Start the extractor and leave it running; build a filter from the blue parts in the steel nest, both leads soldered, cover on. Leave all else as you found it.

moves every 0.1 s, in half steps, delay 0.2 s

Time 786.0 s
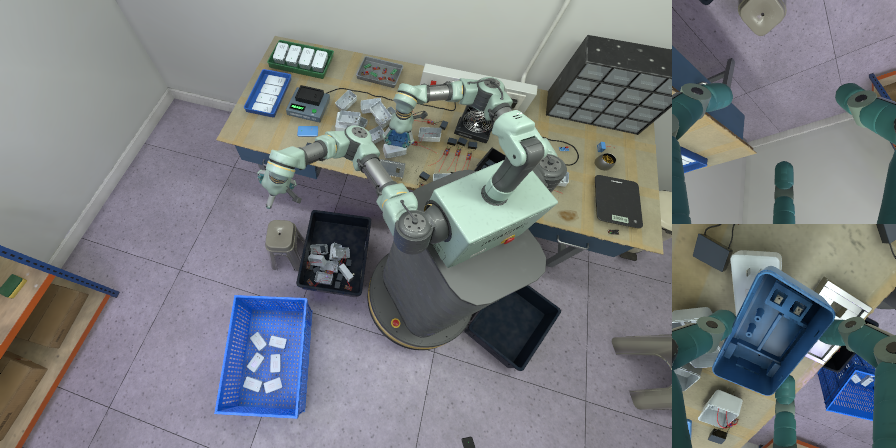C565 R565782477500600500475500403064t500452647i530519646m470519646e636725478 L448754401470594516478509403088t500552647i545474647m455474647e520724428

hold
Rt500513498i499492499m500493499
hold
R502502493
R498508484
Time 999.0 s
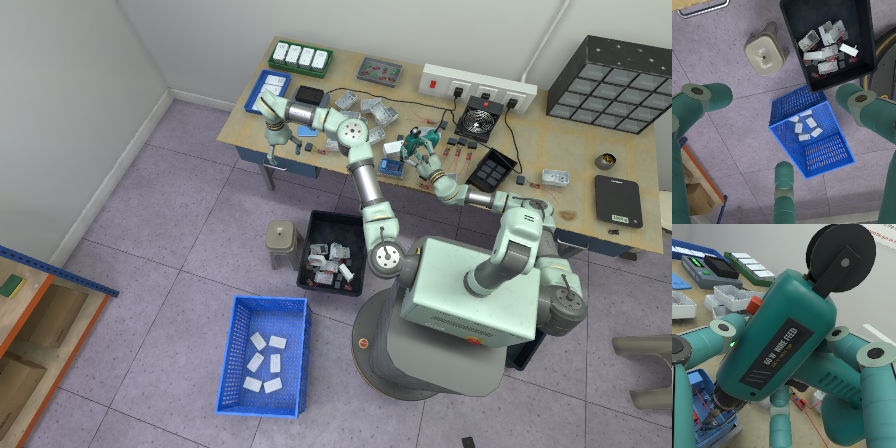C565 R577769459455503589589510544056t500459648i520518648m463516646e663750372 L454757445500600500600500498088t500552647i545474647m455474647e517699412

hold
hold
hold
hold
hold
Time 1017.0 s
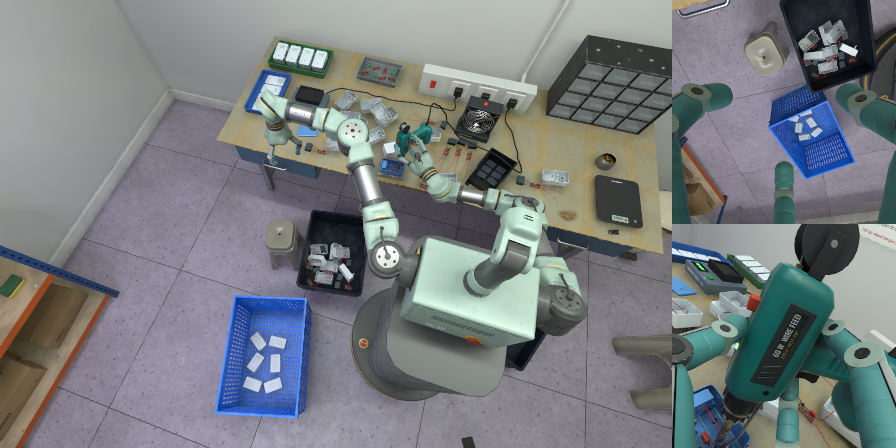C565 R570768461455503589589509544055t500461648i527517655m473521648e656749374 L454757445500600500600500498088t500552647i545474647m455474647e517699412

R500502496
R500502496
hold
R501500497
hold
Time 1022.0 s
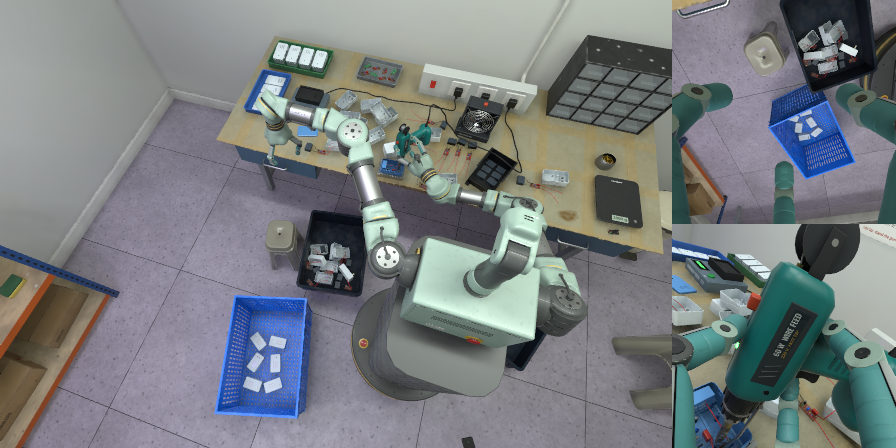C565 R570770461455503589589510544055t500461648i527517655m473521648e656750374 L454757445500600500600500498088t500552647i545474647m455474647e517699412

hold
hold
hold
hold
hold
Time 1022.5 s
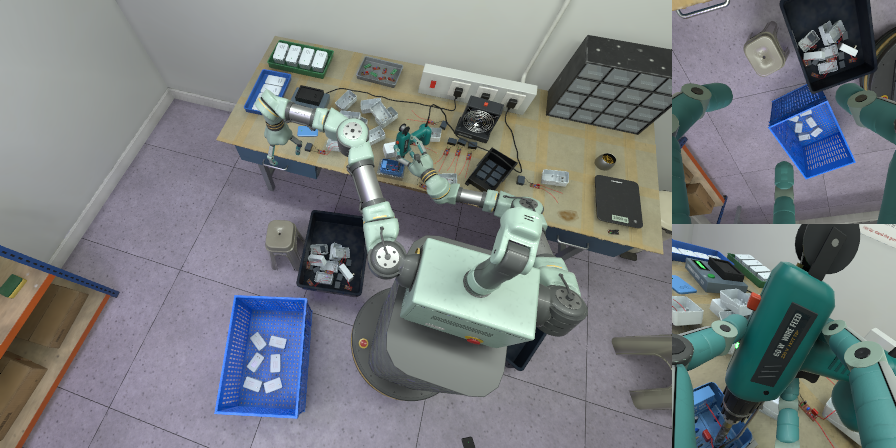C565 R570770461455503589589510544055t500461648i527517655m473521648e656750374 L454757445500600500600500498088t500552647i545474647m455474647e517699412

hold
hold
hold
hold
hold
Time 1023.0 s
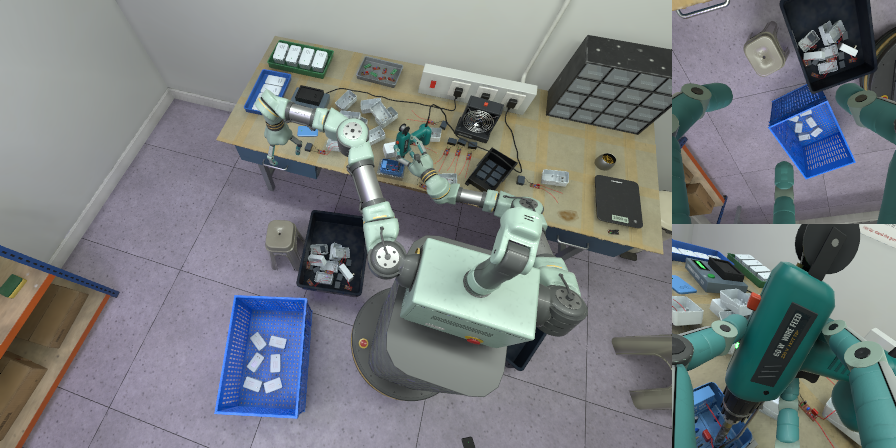C565 R570770461455503589589510544055t500461648i527517655m473521648e656750374 L454757445500600500600500498088t500552647i545474647m455474647e517699412

hold
hold
hold
hold
hold
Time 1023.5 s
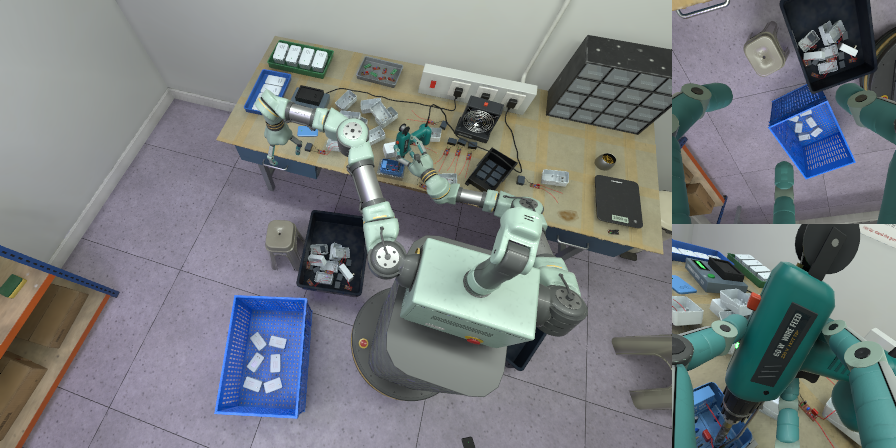C565 R570770461455503589589510544055t500461648i527517655m473521648e656750374 L454757445500600500600500498088t500552647i545474647m455474647e517699412

hold
hold
hold
hold
hold
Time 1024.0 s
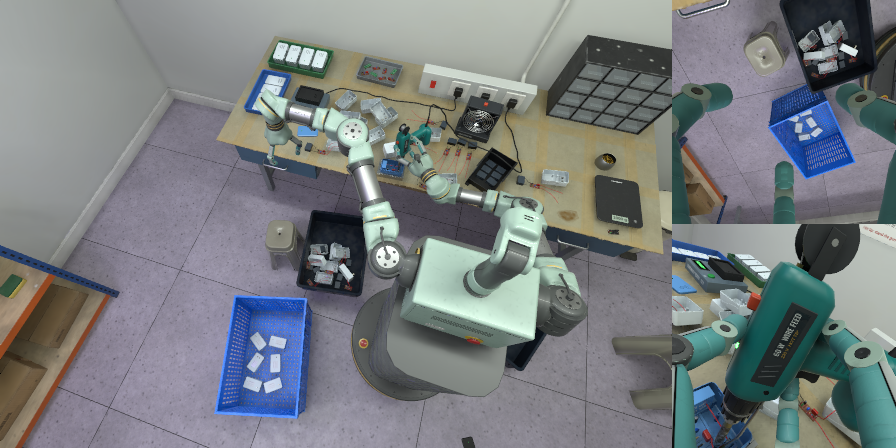C565 R570770461455503589589510544055t500461648i527517655m473521648e656750374 L454757445500600500600500498088t500552647i545474647m455474647e517699412

hold
hold
hold
hold
hold
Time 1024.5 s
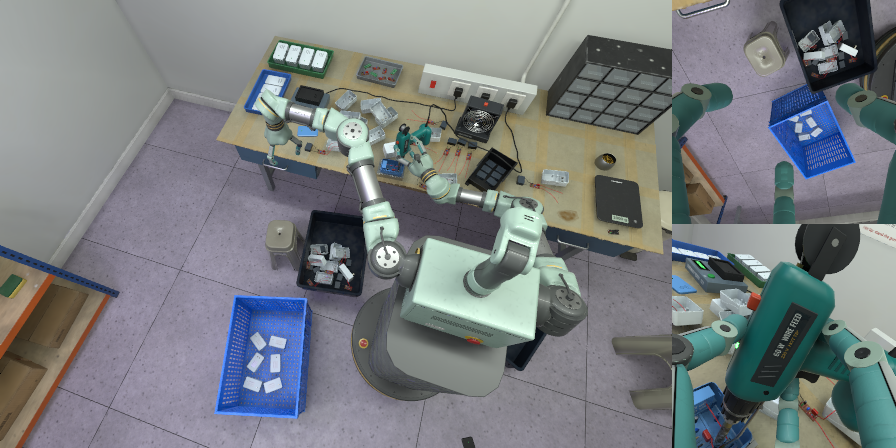C565 R570770461455503589589510544055t500461648i527517655m473521648e656750374 L454757445500600500600500498088t500552647i545474647m455474647e517699412

hold
hold
hold
hold
hold
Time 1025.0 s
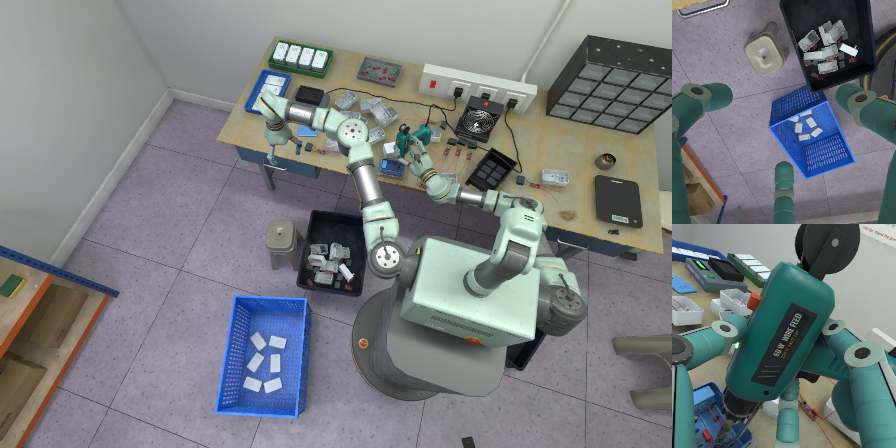C565 R570770461455503589589510544055t500461648i527517655m473521648e656750374 L454757445500600500600500498088t500552647i545474647m455474647e517699412

hold
hold
hold
hold
hold
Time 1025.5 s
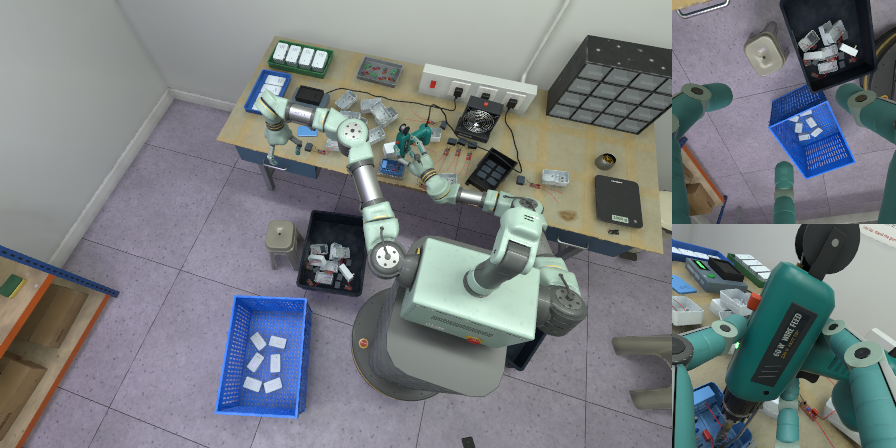C565 R570770461455503589589510544055t500461648i527517655m473521648e656750374 L454757445500600500600500498088t500552647i545474647m455474647e517699412

hold
hold
hold
hold
hold
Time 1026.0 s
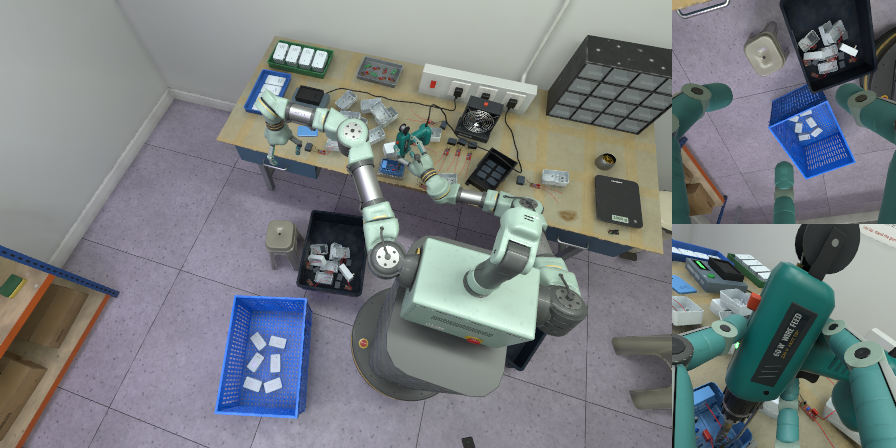C565 R570770461455503589589510544055t500461648i527517655m473521648e656750374 L454757445500600500600500498088t500552647i545474647m455474647e517699412

hold
hold
hold
hold
hold
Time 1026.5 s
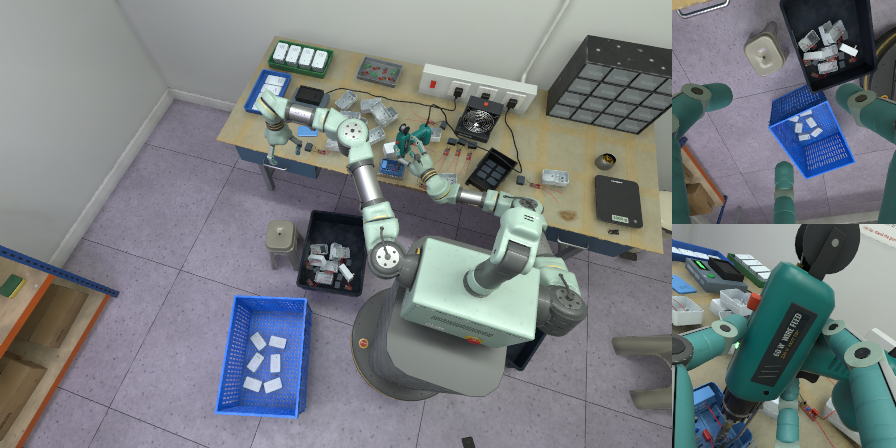C565 R570770461455503589589510544055t500461648i527517655m473521648e656750374 L454757445500600500600500498088t500552647i545474647m455474647e517699412

hold
hold
hold
hold
hold
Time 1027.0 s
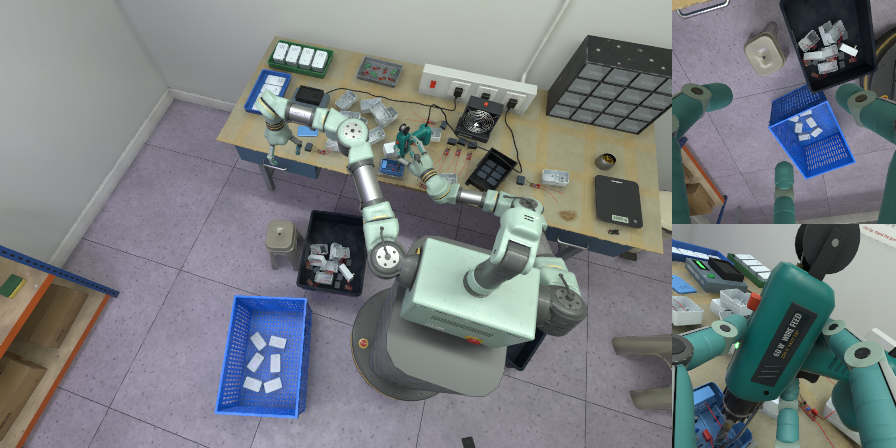C565 R570770461455503589589510544055t500461648i527517655m473521648e656750374 L454757445500600500600500498088t500552647i545474647m455474647e517699412

hold
hold
hold
hold
hold
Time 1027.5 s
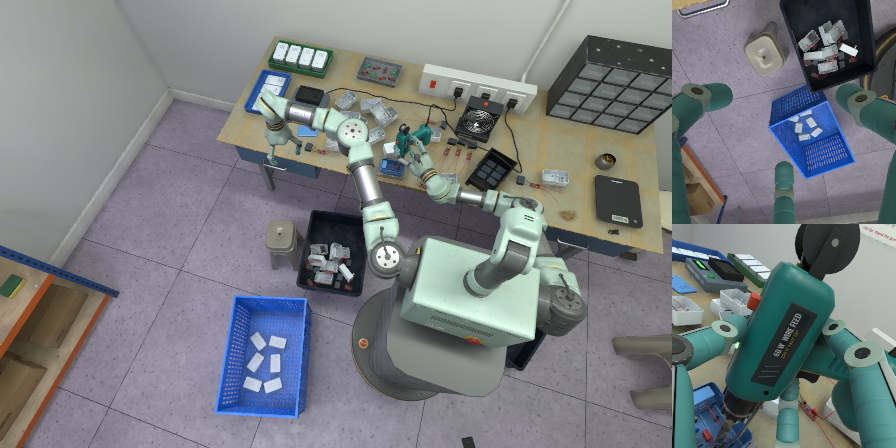C565 R570770461455503589589510544055t500461648i527517655m473521648e656750374 L454757445500600500600500498088t500552647i545474647m455474647e517699412

hold
hold
hold
hold
hold
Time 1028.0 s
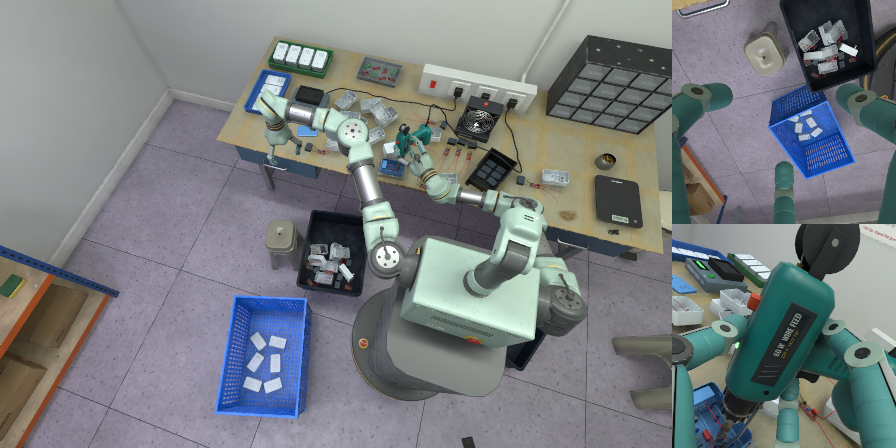C565 R570770461455503589589510544055t500461648i527517655m473521648e656750374 L454757445500600500600500498088t500552647i545474647m455474647e517699412

hold
hold
hold
hold
hold
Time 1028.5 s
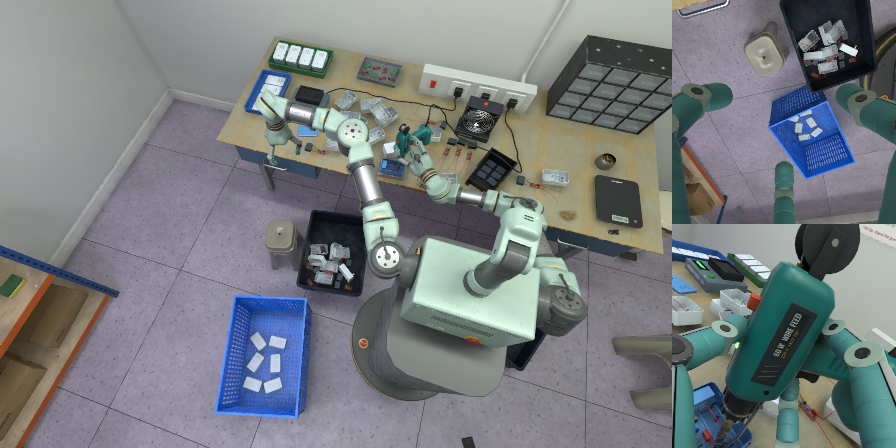C565 R570770461455503589589510544055t500461648i527517655m473521648e656750374 L454757445500600500600500498088t500552647i545474647m455474647e517699412

hold
hold
hold
hold
hold
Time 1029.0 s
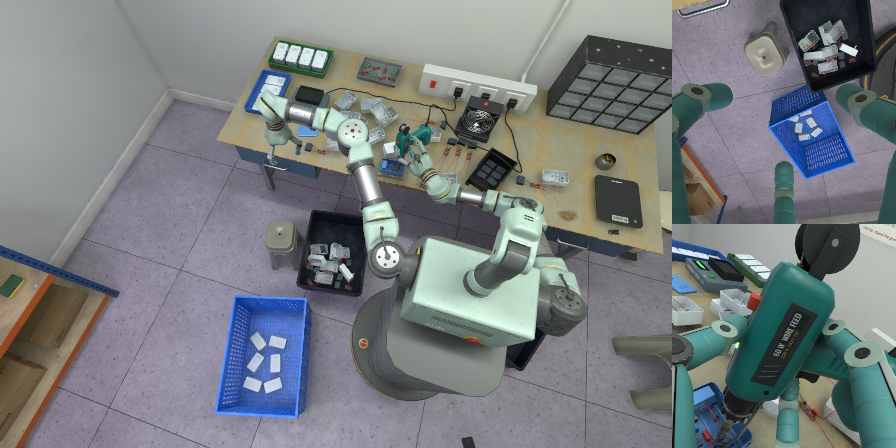C565 R570770461455503589589510544055t500461648i527517655m473521648e656750374 L454757445500600500600500498088t500552647i545474647m455474647e517699412

R502494495
R502490495
R503486497
R501484497
R501484497
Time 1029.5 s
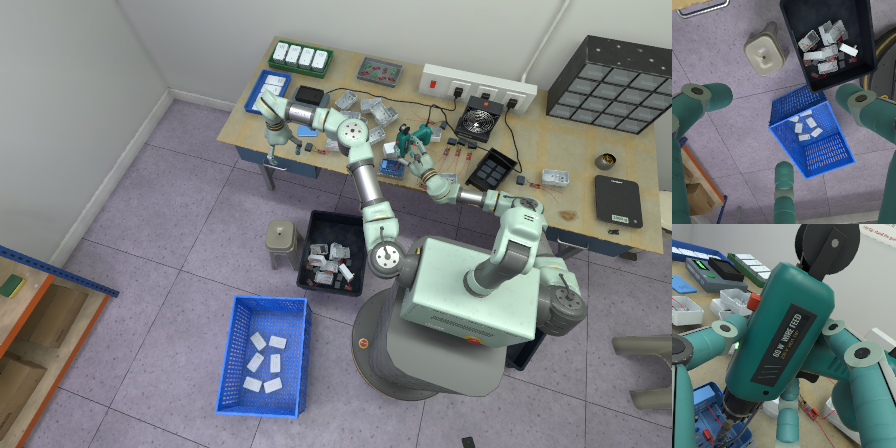C565 R570770460455504589589510544055t500461648i527517655m473521648e656750374 L454757445500600500600500498088t500552647i545474647m455474647e517699412

hold
R500490496
hold
hold
hold
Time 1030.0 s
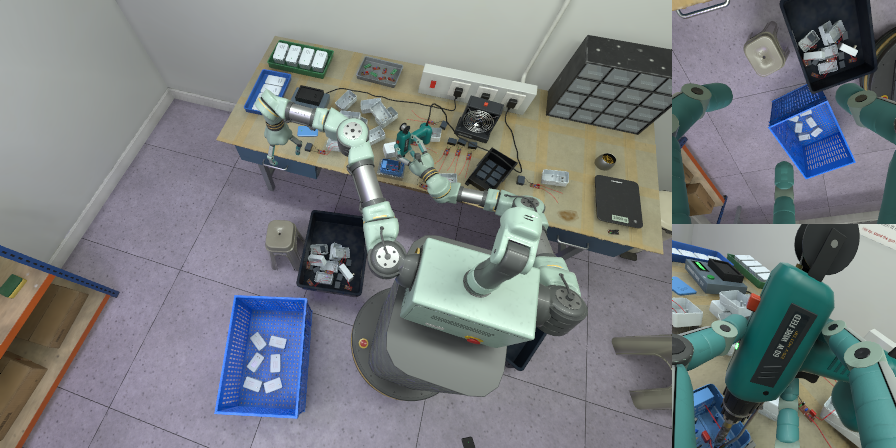C565 R570769460455504589589509544055t500461648i527517655m473521648e656749374 L454757445500600500600500498088t500552647i545474647m455474647e517699412

hold
hold
hold
R499494498
hold
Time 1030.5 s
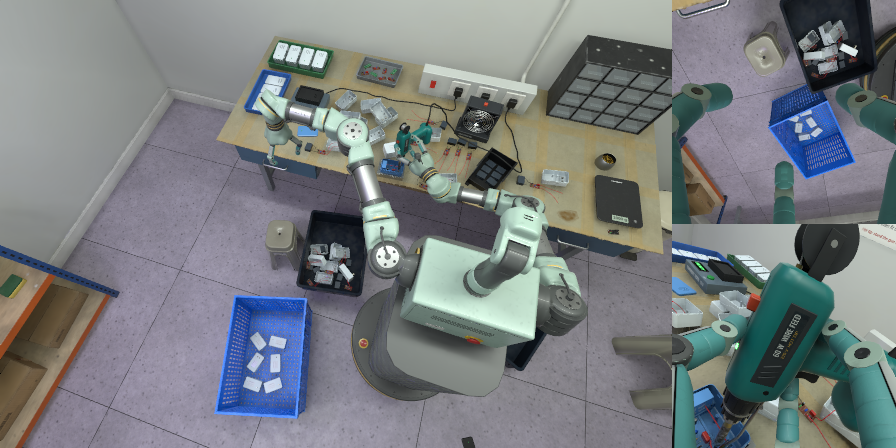C565 R570768460455504589589509544055t500461648i527517655m473521648e656749374 L454757445500600500600500498088t500552647i545474647m455474647e517699412

hold
R500494496
hold
hold
hold
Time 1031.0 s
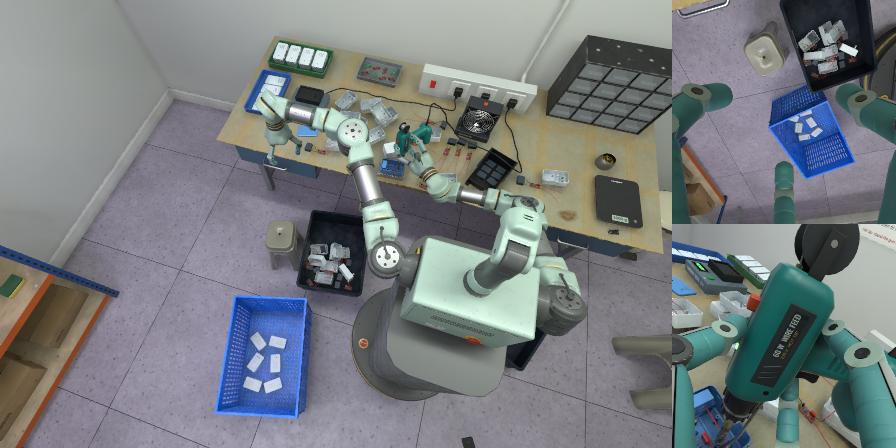C565 R569768460455504589589509544055t500461648i527517655m473521648e656749374 L454757445500600500600500498088t500552647i545474647m455474647e517699412

hold
Ri491492498m491505500
Ri490494499m485508500
Rm483510499
Rt500507499i492492500m490510498
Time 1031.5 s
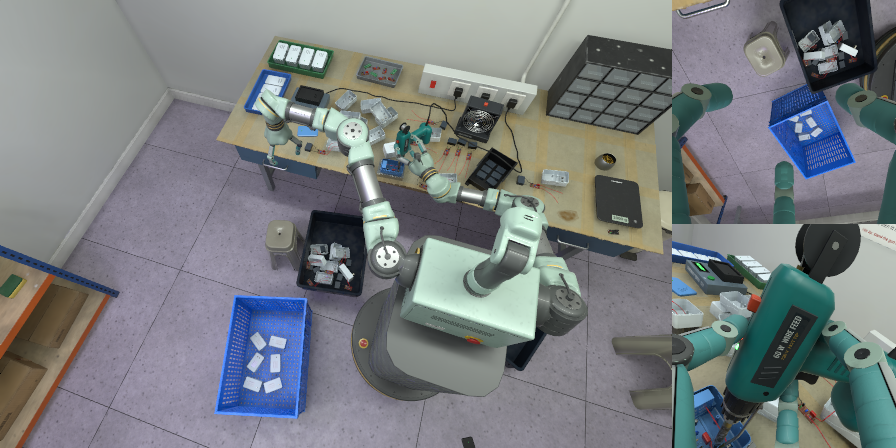C565 R570768460455503589589509544058t500462648i526519655m467523648e656749374 L454757445500600500600500498088t500552647i545474647m455474647e517699412

Rt500506499i497491501m499506499
Ri500492501m508498500
hold
hold
Ri496493500m516487501
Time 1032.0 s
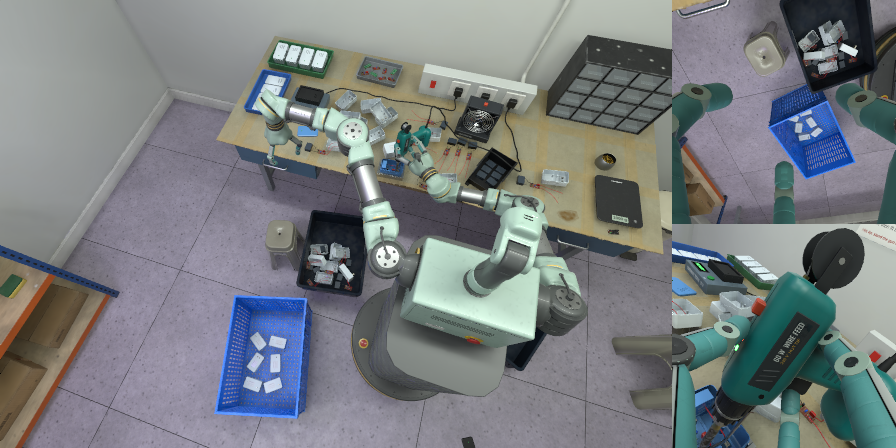C565 R570768460455503589589509544065t500462648i521522656m457532647e656749374 L454757445500600500600500498088t500552647i545474647m455474647e517699412

Ri494494499m516486500
Ri491495499m513489500
Rt500507499m509496500
Rm508499499
Rm509500499
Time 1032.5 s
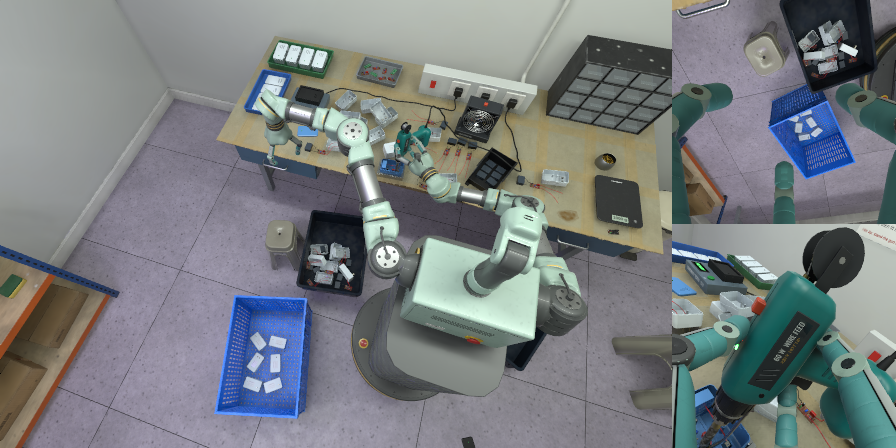C565 R570768460455503589589509544060t500462648i520523657m462525649e656749374 L454757445500600500600500498088t500552647i545474647m455474647e517699412

hold
hold
hold
hold
hold
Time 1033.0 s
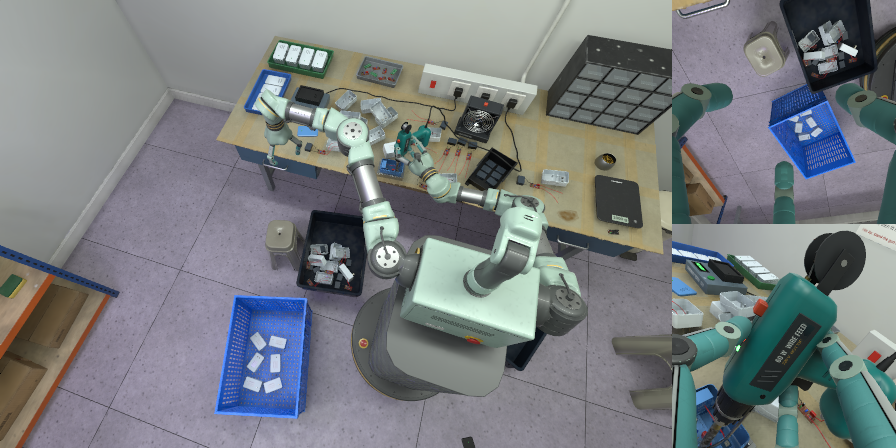C565 R570768460455503589589509544060t500463648i519524657m462527649e656749374 L454757445500600500600500498088t500552647i545474647m455474647e517699412

hold
hold
hold
hold
hold
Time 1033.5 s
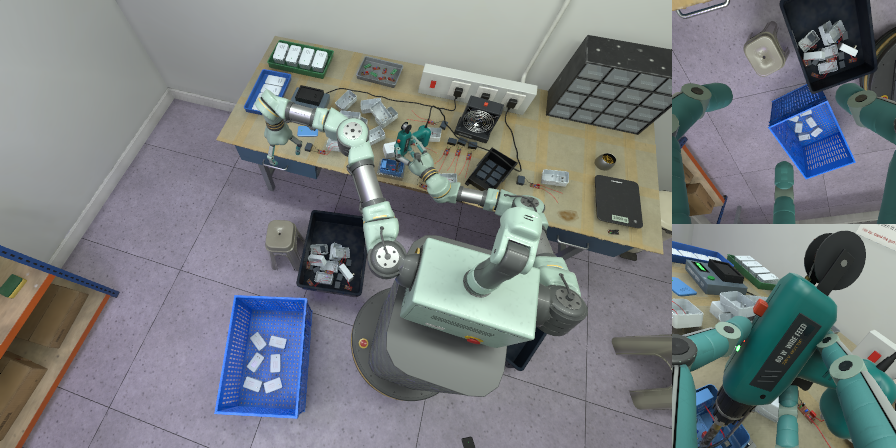C565 R570768460455504589589509544060t500463648i519524657m462527649e656749374 L454757445500600500600500498088t500552647i545474647m455474647e517699412

hold
hold
hold
hold
hold
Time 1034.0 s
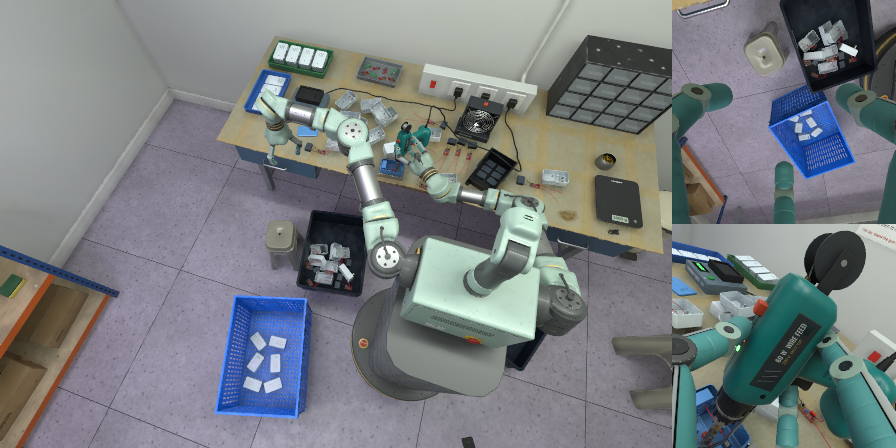C565 R570768460455504589589509544060t500463648i519524657m462527649e656749374 L454757445500600500600500498088t500552647i545474647m455474647e517699412

hold
hold
hold
hold
hold
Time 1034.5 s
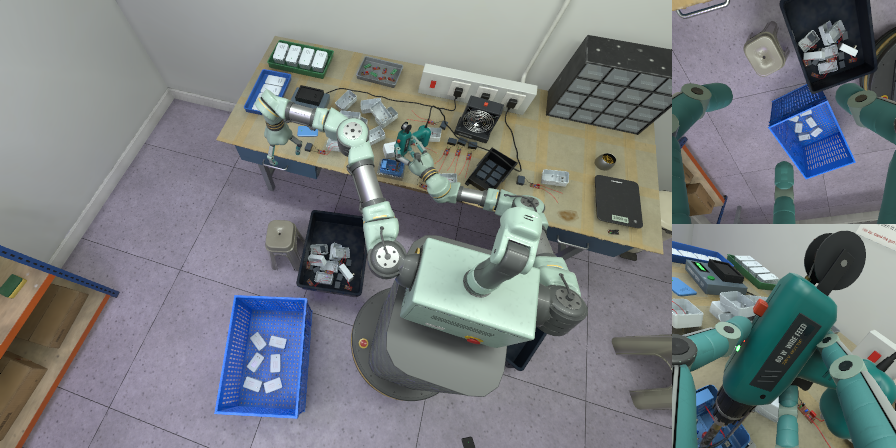C565 R570768460455504589589509544060t500463648i519524657m462527649e656749374 L454757445500600500600500498088t500552647i545474647m455474647e517699412

hold
hold
R504492500
R506490504
R511488513
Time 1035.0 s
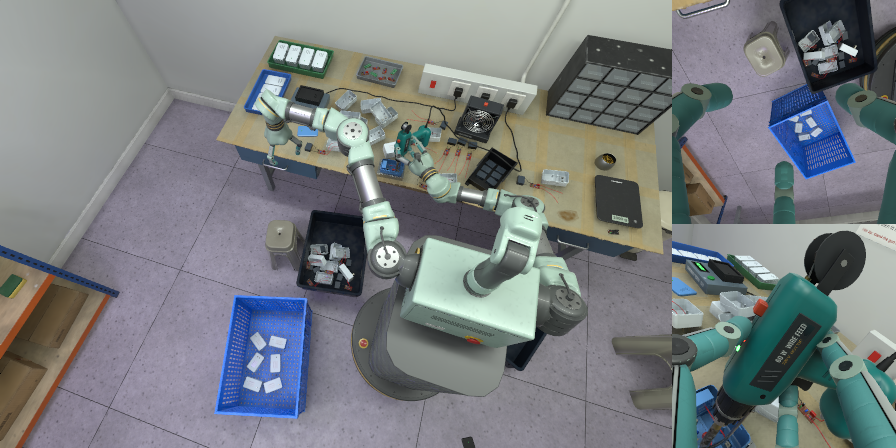C565 R570768460455504589589509544060t500463648i519524657m462527649e656749374 L454757445500600500600500498088t500552647i545474647m455474647e517699412

R515486518
R519490523
R520494525
R517496522
R513496517
